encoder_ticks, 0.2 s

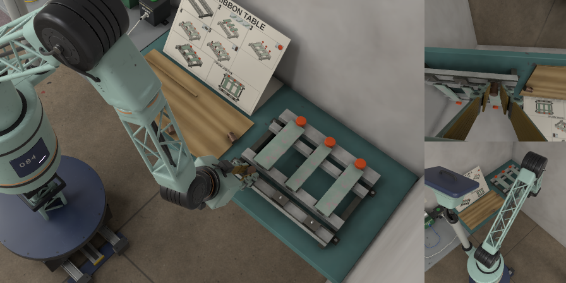R joints -12 43 118 89 43 -154, 718 379 91, 8 72 -69, -99 11 -1, 30. Torso joints 165. Base. Camera 1019 -207 1349, -31 41 -86, 75 66 5
1914,2539,3389,3063,2539,297,30,165,0,0,2048

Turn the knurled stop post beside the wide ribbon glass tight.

1921,2543,3372,3032,2542,325,29,165,0,0,2048
